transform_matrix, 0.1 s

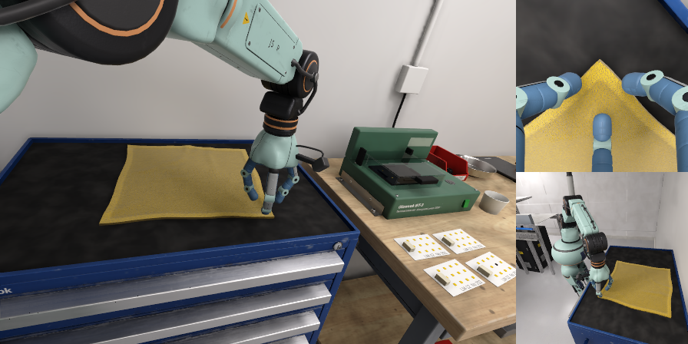R 433 -512 38, -1 -1 -100, -17 99 -1, 40, tips 0 -28 146, 24 14 146, -24 14 146. Camera -12 -296 364, 81 -34 -48, -31 -94 15
matrix: -0.985 -0.172 -0.007 0.433 -0.172 0.985 -0.009 -0.512 0.008 -0.007 -1.000 0.038; gripper: 0.040; thumb: 0.000 -0.028 0.146; index: 0.024 0.014 0.146; middle: -0.024 0.014 0.146

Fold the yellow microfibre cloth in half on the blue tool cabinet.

matrix: -0.985 -0.172 -0.007 0.433 -0.172 0.985 -0.009 -0.512 0.008 -0.007 -1.000 0.032; index: 0.024 0.014 0.147; middle: -0.024 0.014 0.147
